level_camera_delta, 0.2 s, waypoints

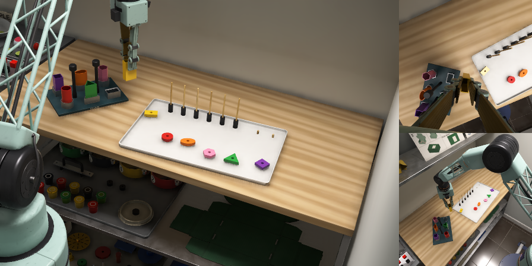R -183 952 1769, 1 100 -1, 58 -1 -81, 21. Base. Camera 1987, 4 57 82, 100 -7 0

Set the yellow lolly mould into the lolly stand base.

R462509524500507501479 B500500500
